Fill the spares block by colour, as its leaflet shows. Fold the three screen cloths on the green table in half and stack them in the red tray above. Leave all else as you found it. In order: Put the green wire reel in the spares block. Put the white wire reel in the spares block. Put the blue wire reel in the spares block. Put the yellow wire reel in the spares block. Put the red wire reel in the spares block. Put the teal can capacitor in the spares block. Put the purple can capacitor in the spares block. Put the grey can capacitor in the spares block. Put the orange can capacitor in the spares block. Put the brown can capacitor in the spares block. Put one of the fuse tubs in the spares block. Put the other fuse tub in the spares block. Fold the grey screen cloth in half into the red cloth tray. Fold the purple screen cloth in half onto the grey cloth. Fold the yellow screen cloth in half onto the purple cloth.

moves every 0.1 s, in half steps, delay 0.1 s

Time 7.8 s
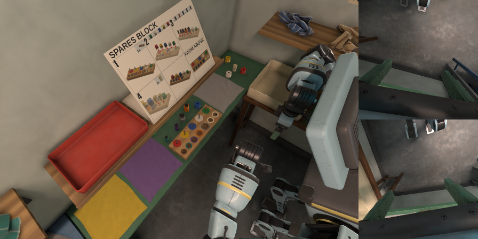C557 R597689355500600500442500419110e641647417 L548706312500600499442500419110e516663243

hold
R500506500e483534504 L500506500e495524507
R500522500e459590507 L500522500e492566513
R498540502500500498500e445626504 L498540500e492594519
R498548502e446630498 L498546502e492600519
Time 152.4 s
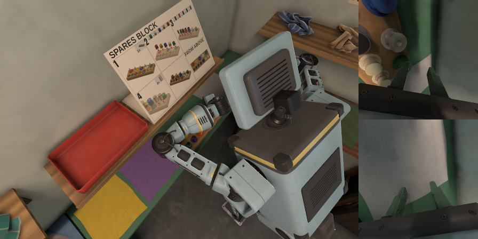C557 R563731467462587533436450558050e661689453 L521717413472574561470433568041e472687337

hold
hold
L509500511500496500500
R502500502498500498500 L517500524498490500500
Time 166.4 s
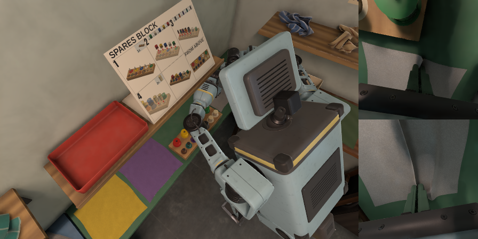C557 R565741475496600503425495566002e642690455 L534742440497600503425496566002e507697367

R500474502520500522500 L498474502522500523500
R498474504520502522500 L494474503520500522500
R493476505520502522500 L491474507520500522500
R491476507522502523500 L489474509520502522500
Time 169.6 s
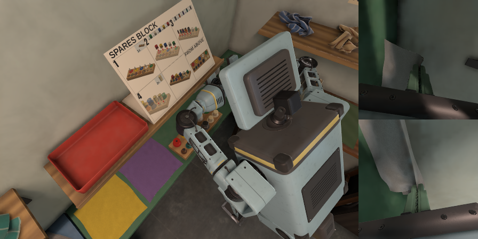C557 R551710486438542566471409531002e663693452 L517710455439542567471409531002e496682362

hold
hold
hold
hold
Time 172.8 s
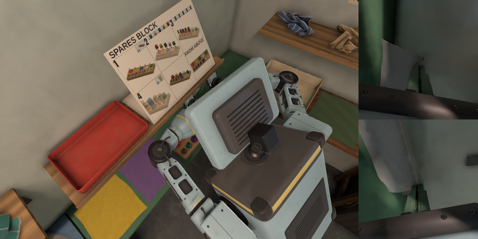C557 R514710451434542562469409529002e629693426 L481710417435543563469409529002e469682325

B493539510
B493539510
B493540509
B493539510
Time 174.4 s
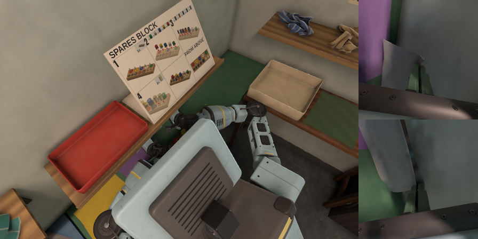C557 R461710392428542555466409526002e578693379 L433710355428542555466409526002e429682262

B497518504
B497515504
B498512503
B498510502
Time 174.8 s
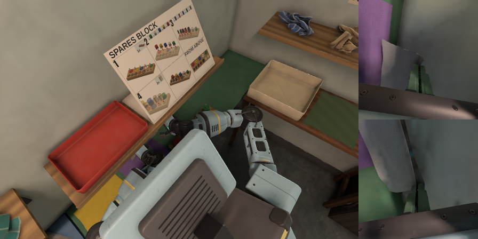C557 R455710384427542554466409525002e571693372 L427710347428542555466409525002e425682253

B499507502
hold
hold
hold
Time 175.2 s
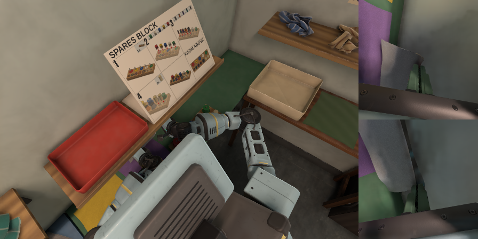C557 R453710382427542553466409525002e569693369 L425710344427542554466409525002e423682250

hold
hold
R500500500 L500500500
hold
hold
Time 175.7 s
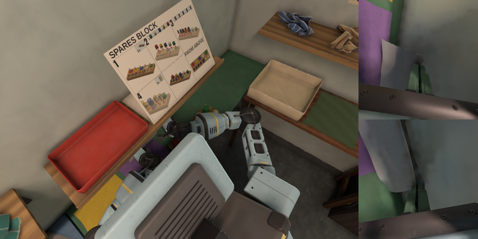C557 R453710382427542553466409525002e569693370 L425710344427542554466409525002e423682250

hold
hold
hold
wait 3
R496498481498502498500 L494496481498502498500
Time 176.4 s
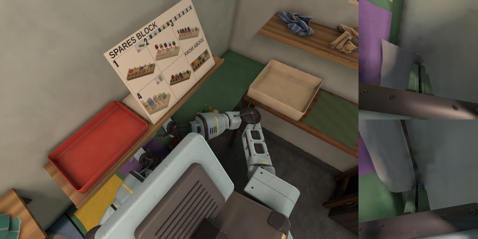C557 R453710382427542553466409525002e569693370 L425710344427542554466409525002e423682250

R493494459496502496500 L490494461496502496500
R487488434495504493500 L481490437495504493500
R485488420493506491500 L479488423493506493500
R484488410493508491500 L477486417493506491500e450484428
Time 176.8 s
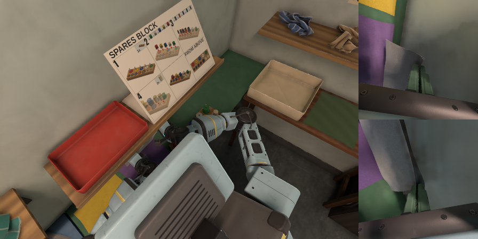C557 R452709372430547553463412529002e564693370 L423709335431547555463412529002e417682243

R488488410493508489500 L482488415491504489500
R500488411491504487500 L496488415489502489500
R512486413489502487500e445474492 L510488415487502486500
R522488414487502486500 L520488416487500486500
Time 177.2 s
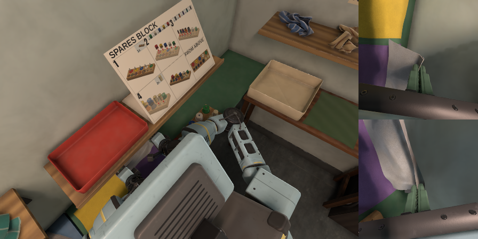C557 R451706352436556553457417536002e549691369 L421706316437556554457417536002e408679228

R526488416488500484500 L526488416488498484500
R528486417486500482500 L530486417486498484500e488478462
R530482417486500482500e457446485 L532484419484500484500e490460463
R535474424486500482500e474412485 L537476424484500484500e499434460
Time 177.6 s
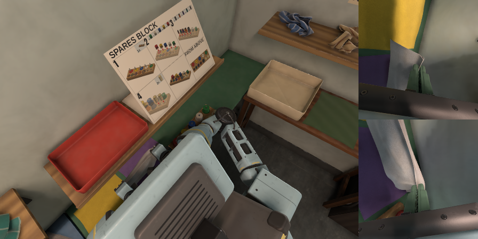C557 R456703334443567547448426543002e538685366 L426703298443567548449426543002e404676218

R540470430484500482500e488402482 L542472430484500482500e504426462
R537472444485500486500e498418484 L539474444488500484500e508438469
R526480463489500491500e502442486 L528480463491498489500e508452479
R514490482495500493500e501468492 L514490482493498493500e507472491
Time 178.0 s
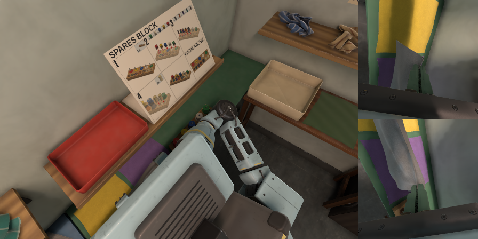C557 R464697321451577541441436549002e534667362 L434697285452577542441436550002e404663210

L505498494496500498500e502492498
Le500498498
hold
R500500500
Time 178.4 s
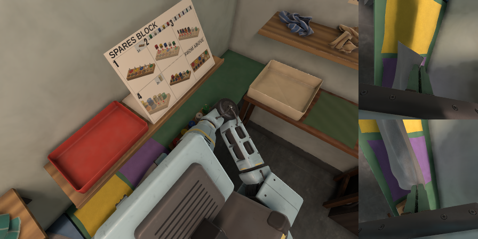C557 R465696319453579540440438550002e534663361 L435697283453579540440438551002e405659209

hold
hold
hold
hold
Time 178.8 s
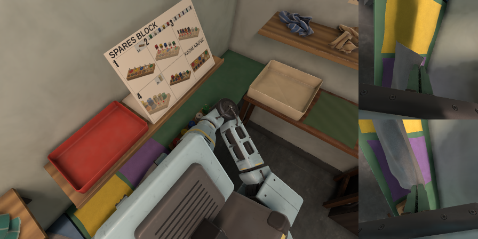C557 R465696319453578540440438550002e534663361 L435696283453579540440438551002e405659208

hold
hold
hold
hold
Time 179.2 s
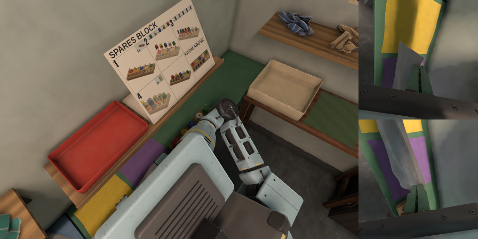C557 R465696319453578540440438550002e534663361 L435696283453579540440438551002e405659209

hold
hold
hold
hold
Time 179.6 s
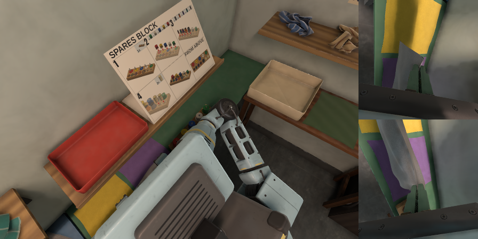C557 R465696319453578540440438550002e534663361 L435696283453579540440438551002e405659209

hold
hold
hold
hold
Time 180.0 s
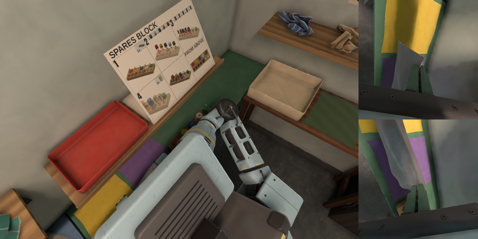C557 R465696319453578540440438550002e534663361 L435696283453579540440438551002e405659209

hold
hold
hold
R500496500 L500494500
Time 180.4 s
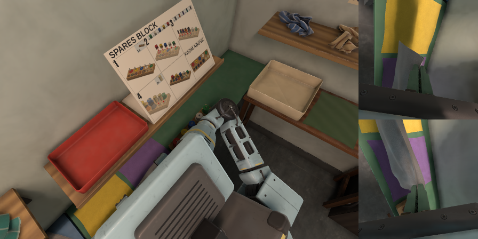C557 R465696319453578540440438550002e534663361 L435696283453579540440438551002e405659209

R500488500e496500500 L500486500e497504506
R500476498e494496499 L500476500e497502508
R500468500e496486498 L500468500e499492506
R500460500e498476496 L500460500e502482504
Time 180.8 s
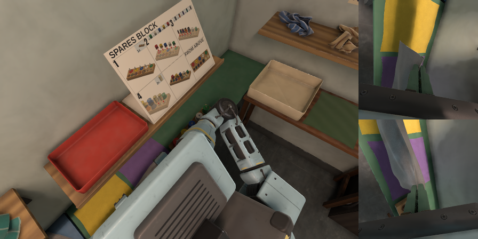C557 R465693319453579540440438550002e534662361 L435692283453579540440439551002e405659209

R500450500e500468496 L500450500502500502500e504474502
R500448500e500468496 L500448500e504472502
R500454500e500470496 L500454500e502472500
R500458500e502468496 L500458500e504470500
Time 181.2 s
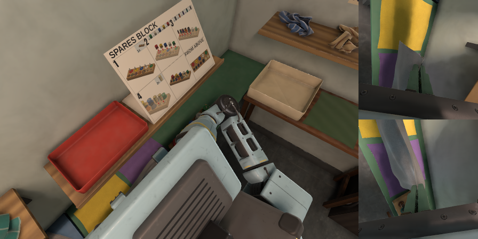C557 R465682319453579540440438550002e534656360 L435682283452578540440438550002e405654210

R500466500e502470496 L500466500e502474498
R502468500e502474498 L500468500e502476500
R500462500e502468496 L500460500e502470498
R500458500500500502500e502464496 L500458500e504468498
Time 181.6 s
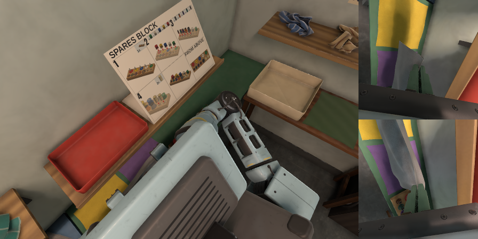C557 R466674319452578540440438550002e534650360 L435674283452578540440438550002e406648210

R500458498e504462496 L500458500e504466498
R500454500e505458494 L500456500e504462496
R500456500e505458494 L500454500e504462496
R502454500502500500500e507456495 L500454500e505460494
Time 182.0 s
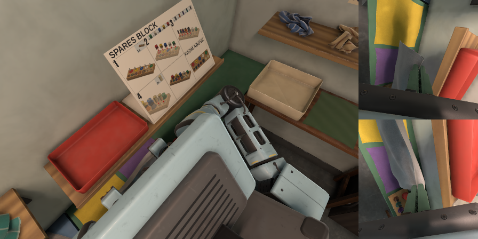C557 R466664319452578540440438550002e535641359 L435664283452578540440438550002e407640209

R502452500e507454493 L500452500e507458495
R500456500e507460493 L500456498e507464495
R500462500e507462493 L502462498502500500500e507466493
R500458500e511456493 L500458500e509462491
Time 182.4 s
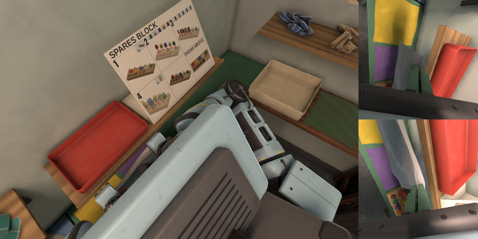C557 R466654319452578541440437550002e536632357 L436654283452578540440438550002e408632209

R502458500e513456491 L500458500e511460491
R502458500e513458489 L500458500e511460491
R500460500e513460489 L500460500e513464491
R498468500e515464490 L500468500498500500500e513470491
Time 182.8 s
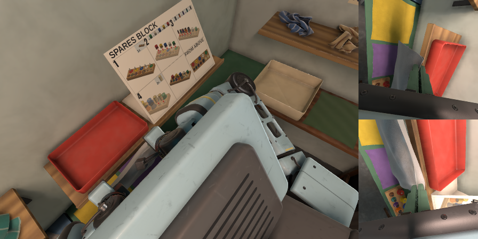C557 R466645319452578541440437550002e539623356 L436645283452578541440437550002e410623206

R498476502498500500500e518468488 L500476502e516474488
Re515480490 L498488502498500498500e511486489
R500502502498500498500 L498500502e504504496
R500508502 L498508500
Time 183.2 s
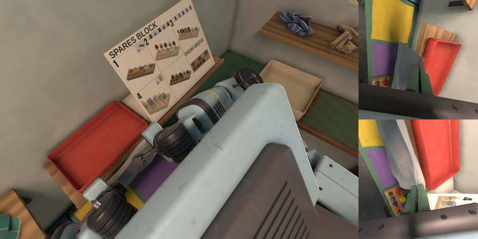C557 R466641319452578540440438550002e542616353 L435641283453579540440438551002e413618204

hold
hold
hold
hold
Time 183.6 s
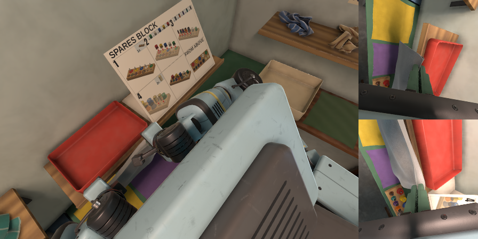C557 R465642319453579540440438551002e542617353 L435642283453579540440438551002e413619204

R498482500e502482496 L500484500e502478496
R496466500e505462494 L498468500e505454491
R496444500e503452490 L496444500e510430485
R496432500e506446487 L494432499e514422482
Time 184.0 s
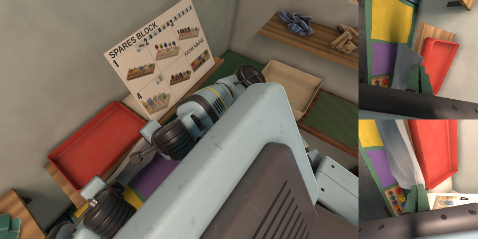C557 R465637319453579540440438550002e543612353 L435637283453579540440438551002e414615203

R489424507e508438483 L489424507e518426484
R480432514500500502500e504452484 L480432514e515450494
R465446528502500502500 L465446528502500502500e509478507
R453454539504500504500 L453454539504500504500e509486513
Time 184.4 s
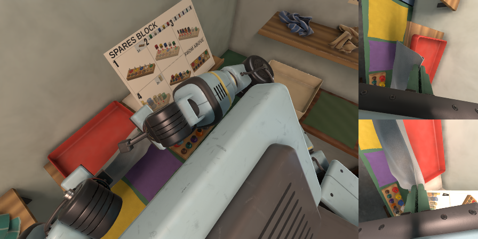C557 R462622321452578540440438551002e544601349 L431622285453579540440438551002e417601201

R447466544504500504500 L447466544504500504500
R446478546 L446478546
R444490550 L444490550
R444496548 L444496548
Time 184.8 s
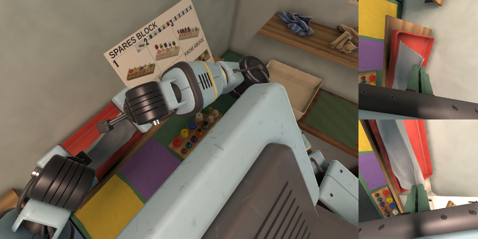C557 R450616331451577541441436550002e540600347 L420616295451577541441436550002e419599204

R455500539 L453500539
R469500527 L469498527
R486498513 L486498513
hold
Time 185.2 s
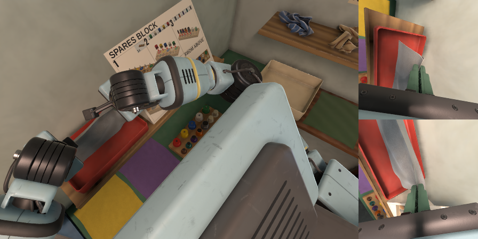C557 R441616339451577541441436550002e535601345 L411616303451577541441436550002e420600210

hold
R500500500
hold
hold
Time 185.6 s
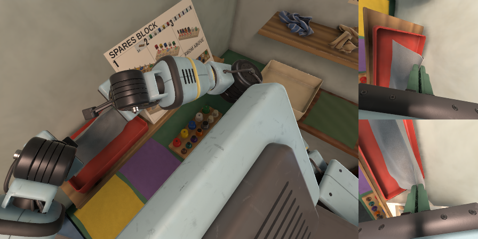C557 R441616339451577541441436549002e535601345 L411616303451577541441436549002e420601210

hold
hold
hold
hold
